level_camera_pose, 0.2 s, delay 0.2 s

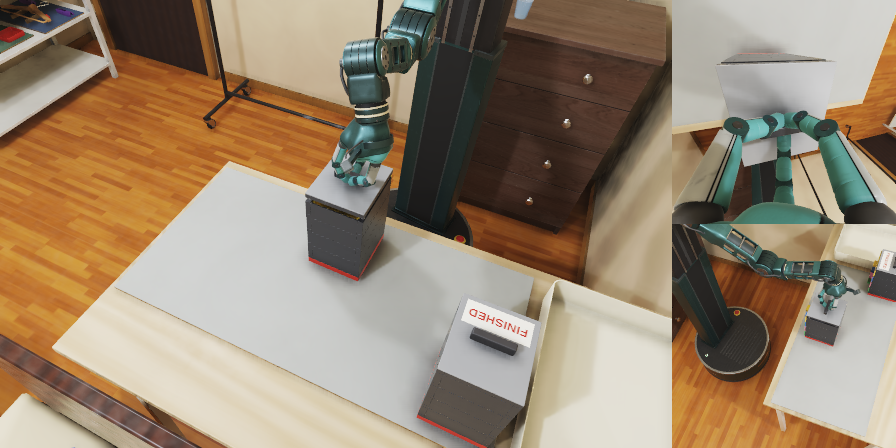R 39 641 681, -23 97 13, -52 -23 82, 6, tips 0 -7 150, 5 3 151, -19 11 151. Base. Camera 900, 1 76 66, 100 -1 0
R510660420477597513448477582006t500500500i500500500m500500500 B500500500

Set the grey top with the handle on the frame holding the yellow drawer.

R510662420477596513448477582013t500518489i474485478m527485482
